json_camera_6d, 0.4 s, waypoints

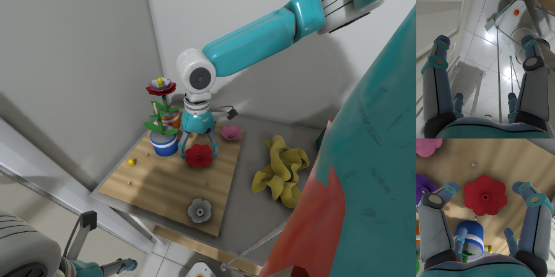R -27 15 465, -1 69 72, -68 52 -52, 106, tips 0 -59 123, 59 0 123, 0 60 123, -60 0 123. L -183 263 238, -10 79 60, 60 -43 67, 126, tips 0 73 123, 73 0 123, 0 -73 123, -73 0 123. Base. Head -48 46. Camera 427, 0 -69 -72
{"right": {"position": [-0.027, 0.015, 0.465], "rotation": [0.736, 0.493, -0.465, -0.677, 0.524, -0.517], "gripper": 0.106, "thumb": [0.000, -0.059, 0.123], "index": [0.059, 0.000, 0.123], "middle": [0.000, 0.060, 0.123], "ring": [-0.060, 0.000, 0.123]}, "left": {"position": [-0.183, 0.263, 0.238], "rotation": [-0.791, -0.429, 0.437, 0.605, -0.432, 0.669], "gripper": 0.126, "thumb": [0.000, 0.073, 0.123], "index": [0.073, 0.000, 0.123], "middle": [0.000, -0.073, 0.123], "ring": [-0.073, 0.000, 0.123]}, "base": [0.000, 0.000, 0.000], "head": [-0.830, 0.807]}

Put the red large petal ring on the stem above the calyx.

{"right": {"position": [-0.026, 0.054, 0.508], "rotation": [0.745, 0.487, -0.456, -0.667, 0.531, -0.523], "gripper": 0.105, "thumb": [0.000, -0.060, 0.123], "index": [0.060, 0.000, 0.123], "middle": [0.000, 0.059, 0.123], "ring": [-0.060, 0.000, 0.123]}, "left": {"position": [-0.183, 0.264, 0.238], "rotation": [-0.791, -0.429, 0.437, 0.605, -0.432, 0.669], "gripper": 0.126, "thumb": [0.000, 0.073, 0.123], "index": [0.073, 0.000, 0.123], "middle": [0.000, -0.073, 0.123], "ring": [-0.073, 0.000, 0.123]}, "base": [0.000, 0.000, 0.000], "head": [-0.830, 0.807]}
